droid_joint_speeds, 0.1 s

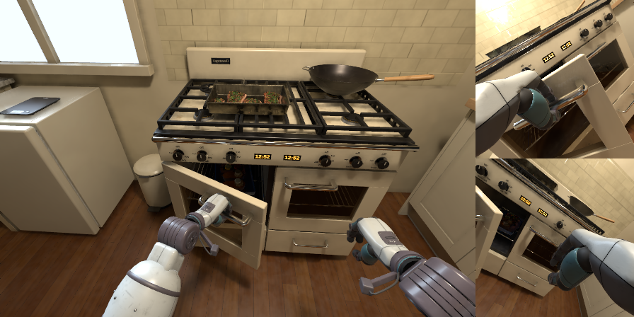R joints 55 51 -43 129 13 -60 48, 668 -151 770, 33 8 -94, 91 26 34, 18, tips 21 39 153, 30 77 155, 6 77 154. L joints 25 11 5 117 16 -45 -4, 695 269 673, 48 -3 -88, -88 6 -48, 0, tips 22 -48 151, 31 -62 153, 7 -58 151. Torso joints 359. Base. Head 22 37. Camera 240 32 1322, 74 30 -60, 38 -93 0

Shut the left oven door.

[-0.01, 0.00, 0.00, -0.01, -0.01, 0.02, 0.00, 0.85, 0.000, 0.000, 0.000, 0.000, 0.000, 0.000, 0.000, 0.000, 0.000, 0.48, -0.31, -0.24, -0.60, -1.48, 0.35, 1.15, 1.00, 0.000, 0.000, 0.000, 0.000, 0.000, 0.000, 0.000, 0.000, 0.000, 0.006, 0.000, 0.000, 0.00, 0.00, 0.00]
